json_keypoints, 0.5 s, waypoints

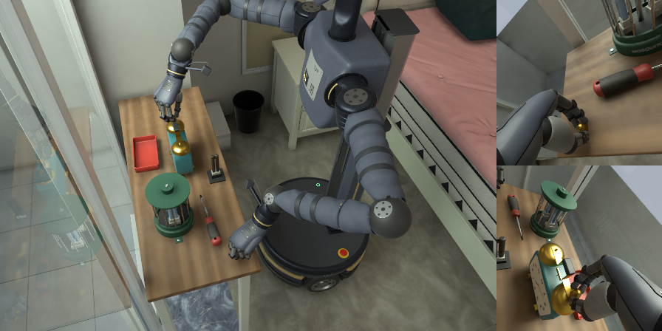R 564 -54 165, 0 0 -100, 66 75 0, 10, tips 15 33 124, 24 58 125, 7 59 125, -10 42 59, -21 41 54. L 413 395 15, 0 0 -100, -90 -43 0, 10, tips 15 -34 125, 24 -58 125, 6 -60 126, -10 -41 59, -21 -40 54. Base. Camera 517 990 1124, -13 -63 -77, -98 18 1
{"right": {"points": [563.6, -54.0, 285.5, 554.2, -65.2, 165.4, 574.1, -42.6, 165.5], "thumb": [14.7, 33.4, 124.1], "index": [24.0, 58.3, 125.4], "middle": [6.5, 58.8, 125.2], "ring": [-10.2, 41.7, 59.1], "little": [-21.3, 40.9, 53.7]}, "left": {"points": [412.6, 395.8, 135.2, 399.5, 389.0, 15.2, 426.3, 401.8, 15.2], "thumb": [14.6, -34.3, 124.6], "index": [23.8, -58.1, 125.3], "middle": [5.7, -59.9, 125.7], "ring": [-9.5, -41.4, 59.4], "little": [-21.0, -40.1, 53.7]}, "base": [0.0, 0.0, 0.000]}

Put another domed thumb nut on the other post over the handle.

{"right": {"points": [564.9, -54.0, 276.0, 558.8, -61.4, 156.0, 572.1, -46.4, 156.1], "thumb": [15.7, 39.4, 123.1], "index": [23.2, 54.6, 124.3], "middle": [6.3, 56.2, 124.6], "ring": [-9.6, 41.2, 59.7], "little": [-20.8, 40.8, 53.7]}, "left": {"points": [412.4, 395.8, 135.1, 403.8, 391.2, 15.1, 421.9, 399.7, 15.1], "thumb": [15.0, -41.4, 122.6], "index": [23.4, -56.5, 124.8], "middle": [5.6, -55.2, 123.9], "ring": [-9.6, -41.6, 59.3], "little": [-21.3, -40.2, 55.4]}, "base": [0.2, 0.0, 0.000]}
